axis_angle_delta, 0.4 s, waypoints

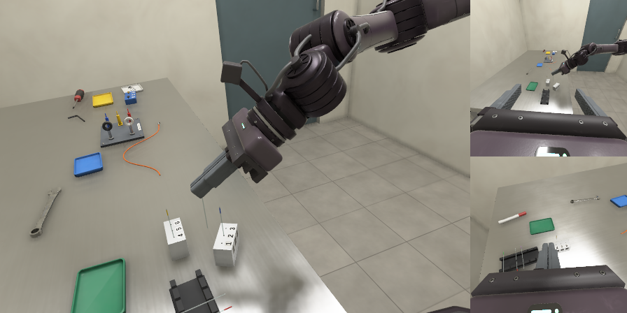R 621 203 144, 70 37 -61, 48 -88 0, 0. L 356 494 323, 71 -66 -24, -69 -71 -11, 110. Camera 430 529 397, 33 -81 -49, -94 -33 -9

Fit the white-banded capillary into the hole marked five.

right position: 0.9 -0.1 0.0; rotation: -0.03 0.01 1.00 9.5; gripper: 0.2
left position: 0.0 0.0 0.0; rotation: 0.71 -0.67 0.22 0.1
